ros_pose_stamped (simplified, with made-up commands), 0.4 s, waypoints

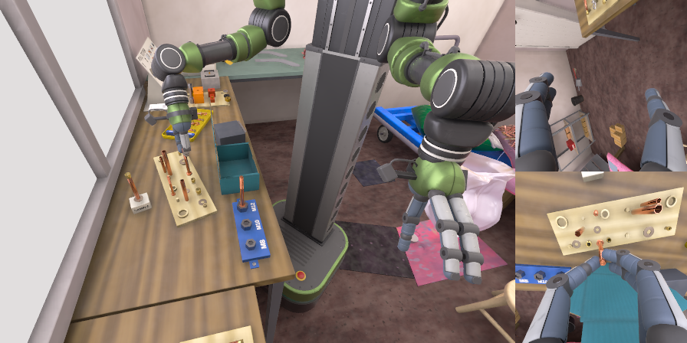R 390 -222 177, 1 -8 -100, -43 -90 6, 5, tips 0 -8 145, 12 9 144, -12 18 146. L 379 388 273, 62 35 -70, -61 -35 -71, 126, tips 0 75 145, 12 -74 147, -12 -74 147. Base. Camera 697 317 601, -58 -49 -65, -65 76 1
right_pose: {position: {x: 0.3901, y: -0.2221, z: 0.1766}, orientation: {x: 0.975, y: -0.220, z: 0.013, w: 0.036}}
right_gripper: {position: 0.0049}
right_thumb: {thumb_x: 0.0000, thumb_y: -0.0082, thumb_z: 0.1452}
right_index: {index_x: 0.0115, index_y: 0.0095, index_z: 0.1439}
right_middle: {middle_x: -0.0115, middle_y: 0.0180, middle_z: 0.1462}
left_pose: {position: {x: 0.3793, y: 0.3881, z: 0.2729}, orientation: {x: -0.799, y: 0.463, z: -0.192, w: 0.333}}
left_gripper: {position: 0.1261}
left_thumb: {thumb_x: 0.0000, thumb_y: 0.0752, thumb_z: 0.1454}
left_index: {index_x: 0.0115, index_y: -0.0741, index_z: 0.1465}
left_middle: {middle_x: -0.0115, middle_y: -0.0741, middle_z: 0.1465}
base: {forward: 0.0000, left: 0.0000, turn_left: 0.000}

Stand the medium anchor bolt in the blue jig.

right_pose: {position: {x: 0.4158, y: -0.0385, z: 0.1939}, orientation: {x: 0.988, y: -0.150, z: 0.020, w: 0.028}}
right_gripper: {position: 0.0000}
right_thumb: {thumb_x: 0.0000, thumb_y: -0.0008, thumb_z: 0.1419}
right_index: {index_x: 0.0115, index_y: 0.0030, index_z: 0.1418}
right_middle: {middle_x: -0.0115, middle_y: 0.0179, middle_z: 0.1462}
left_pose: {position: {x: 0.3793, y: 0.3882, z: 0.2728}, orientation: {x: -0.799, y: 0.463, z: -0.192, w: 0.332}}
